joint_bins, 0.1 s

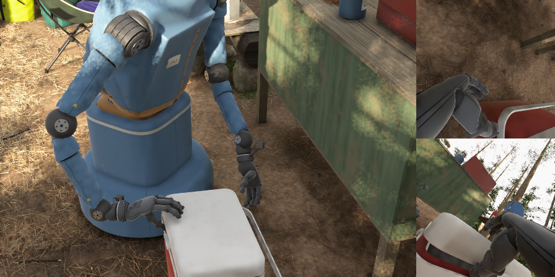R joints -2 47 -27 69 25 65 12, 416 -383 342, 72 36 -59, 54 25 81, 80, tips 16 -2 124, 28 94 125, 6 95 125, -17 95 121. L joints 26 2 -36 62 32 -23 99, 511 -40 228, 24 -93 -28, -36 -35 86, 65, tips 17 -6 123, 27 -87 125, 6 -88 125, -16 -88 121. Torso joints 24. Camera 1216 -1414 1458, -45 71 -54, 85 53 -2

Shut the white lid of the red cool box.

126 129 128 128 128 124 127 205 128 128 128 128 128 128 128 128 128 128 128 128 132 128 126 123 147 131 126 172 128 128 128 128 128 128 128 128 128 128 128 128 128
